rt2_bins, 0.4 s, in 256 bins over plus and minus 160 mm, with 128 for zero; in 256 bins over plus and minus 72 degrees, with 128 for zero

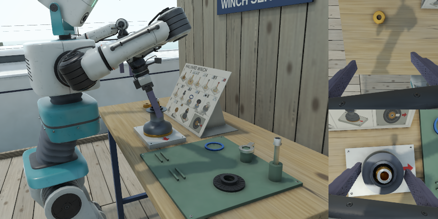R 385 -79 107, 29 -11 -95, -36 -93 0, 102. L 450 379 219, 0 0 -100, 0 -100 0, 128. Base. Camera -129 -1034 429, 48 83 -28, 86 -51 -5

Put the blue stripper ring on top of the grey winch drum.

0 129 128 141 128 128 128 52 128 128 128 128 128 128 0 128 128 128
